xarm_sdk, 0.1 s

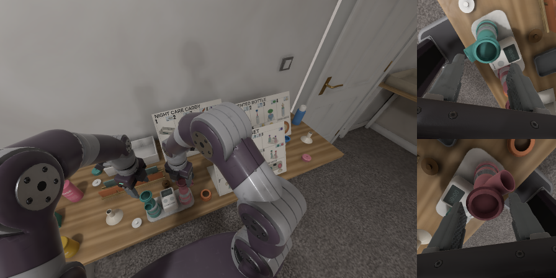R 394 -62 192, 2 0 -100, -67 -74 -2, 58. L 393 92 250, 0 0 -100, 81 -58 0, 58. Base. Camera 17 -30 811, 65 -27 -71, -38 -93 0
right.set_servo_cartesian([394.2, -62.3, 192.2, -179.1, -0.6, -41.9])
right.set_gripper_position(529)
left.set_servo_cartesian([392.6, 92.2, 249.6, -179.9, -0.1, 54.2])
left.set_gripper_position(524)
base.move(0.0, 0.0, 0.0)

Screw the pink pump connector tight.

right.set_servo_cartesian([394.3, -61.8, 192.4, -179.5, -1.1, -13.9])
left.set_servo_cartesian([392.6, 92.3, 249.6, -179.9, -0.2, 54.3])
base.move(0.0, 0.1, 0.0)
